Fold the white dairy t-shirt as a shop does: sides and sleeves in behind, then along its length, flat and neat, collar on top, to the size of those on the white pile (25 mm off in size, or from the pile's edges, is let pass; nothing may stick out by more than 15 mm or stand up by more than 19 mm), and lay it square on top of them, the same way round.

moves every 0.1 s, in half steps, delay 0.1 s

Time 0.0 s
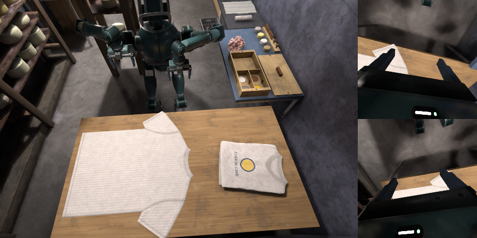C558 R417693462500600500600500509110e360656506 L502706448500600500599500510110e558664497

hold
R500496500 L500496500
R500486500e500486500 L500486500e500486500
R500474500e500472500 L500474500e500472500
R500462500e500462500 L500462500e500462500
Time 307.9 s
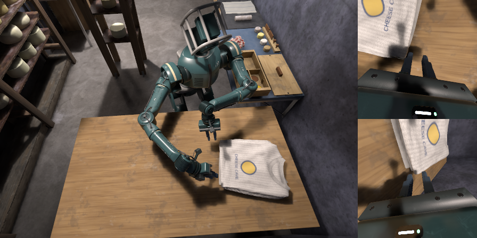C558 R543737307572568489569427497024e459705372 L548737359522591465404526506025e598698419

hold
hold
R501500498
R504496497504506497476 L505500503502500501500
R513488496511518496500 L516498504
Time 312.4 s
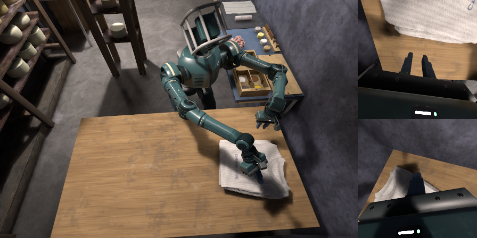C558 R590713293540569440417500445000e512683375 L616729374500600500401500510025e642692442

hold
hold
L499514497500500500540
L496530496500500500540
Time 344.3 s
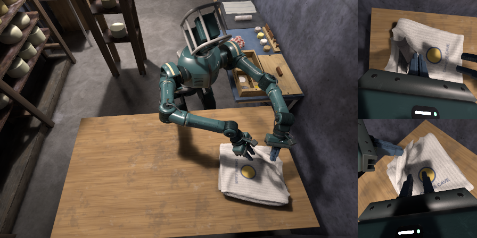C558 R590722327560573467453499412024e487683370 L618724323489577438401500517002e629701430

R499522542503482504500 L481476484495504502500
R499522542503482504505 L484476483495502502500
R500522540501484503500 L484478483493502501500
R501522538502484501500e489506499 L485478486494502499500
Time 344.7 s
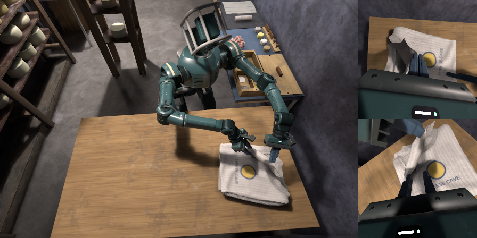C558 R590726337562575477466499406029e484685369 L614719320487574434402499519002e625698428

R502522537502484501500e494506499 L485478486496502500500
R499520533502486501505 L487480487495502502500
R499520533501486503500 L486482488495502502500
R501520530501488503503 L487484489496502500500
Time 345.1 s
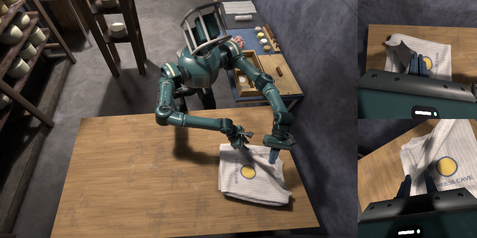C558 R590731345564576485477500403034e483687369 L610714317485571431402500520002e621696426

R500518527500488500500 L489486490496502500500
R499516524500490500500 L491488491496500500500
R499514520502492501500 L493488492497500501500
R501512516502492501500 L495490493497502501500
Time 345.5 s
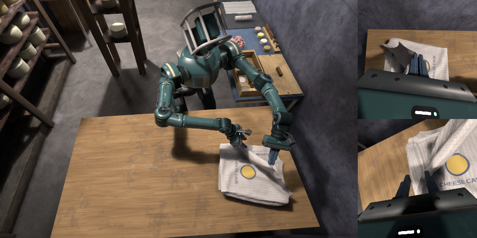C558 R590735351564576490486499401037e482689369 L608711314485569429402500521002e619695425

R500508509 L496494496
R500502504500498500503
hold
hold
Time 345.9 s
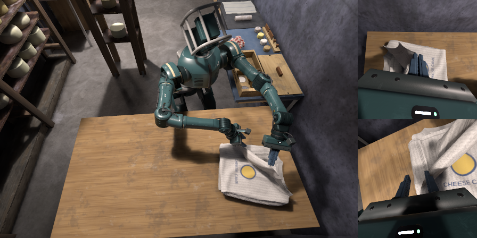C558 R590737353564576493490500401040e482690368 L607710313484568429402500522002e617694425

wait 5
R502498501
hold
hold
hold
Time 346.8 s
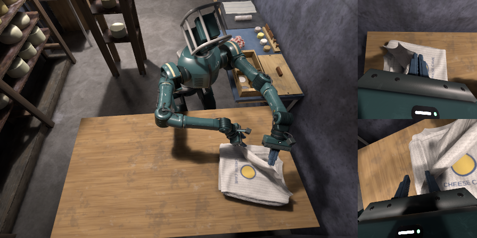C558 R590736353564576493490500401040e482690368 L607710313484568429402500522002e617694425

R512510499498508499500 L499498497
R522518500499514497500 L500494496
R526518502500516496500 L500490496497502501500
R527518500500516496500 L500490496497504501500
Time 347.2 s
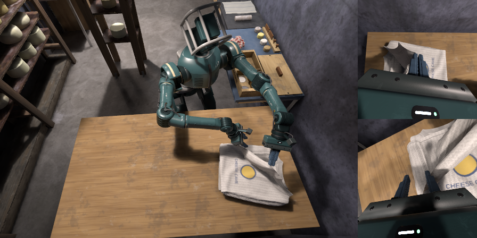C558 R593739353564576489483500401040e484689368 L607709313484568428402500522002e616693424

R527518500499516497500 L501490494497504501500
R528520498499516497500 L501490494
R534516495497518496500 L501492494498502499500
R540516491499518497500 L500492496498502499500
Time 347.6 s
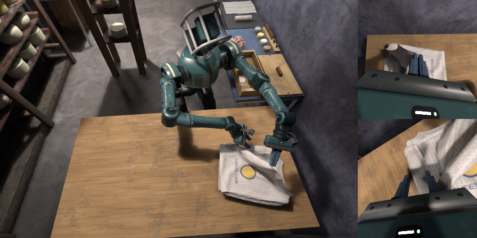C558 R600743353564574480471500404040e490689369 L607707312482567428403500524002e613691424

R544514488499518497500
R544514488497518496500
R546512489498518495500
R544512488499518497500e552504512
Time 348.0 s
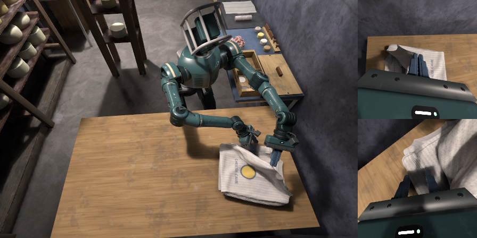C558 R609746351563572471458500409040e501690370 L607706311481566427403500525002e612690423

R536510487499516497500
R529506486498512499500
R526506484500508500500
R528504485500508500500
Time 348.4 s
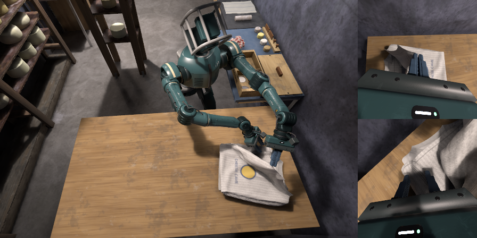C558 R617748347560571464449500414040e511692372 L607706311481566427403500525002e612690423

R527504487500510500500
R526504488500508500500
R515504492500504500500
R505502498500502500500
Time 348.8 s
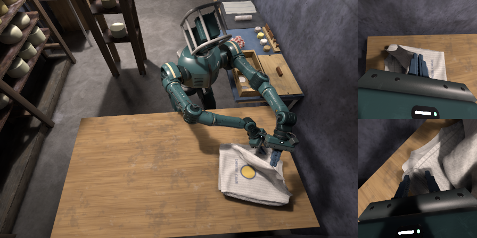C558 R623749344558571460444500417040e518694375 L607706311481566427403500525002e612690423

hold
hold
R498502495
R498506490
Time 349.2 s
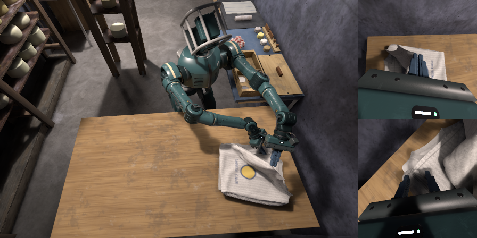C558 R623749344558571460443500418040e519694375 L607706311481566427403500525002e612690423

R500508491
R501508494
R499508497
R498508499
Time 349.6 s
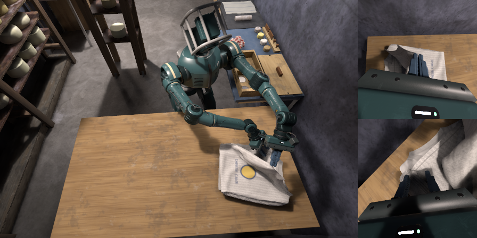C558 R623751343558571460443500418040e519696375 L607706311481566427403500525002e612690423

R500508500
R500508500
R500510500
R500508500
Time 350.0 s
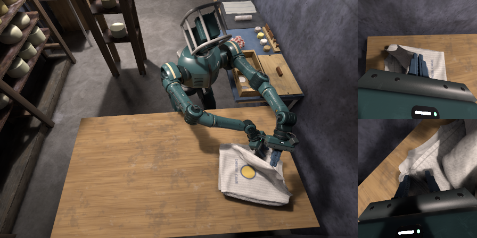C558 R623753343558571460443500418040e519697375 L607706311481566427403500525002e612690423

hold
R500502500
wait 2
R500500500500500500497
R500500500500500500494
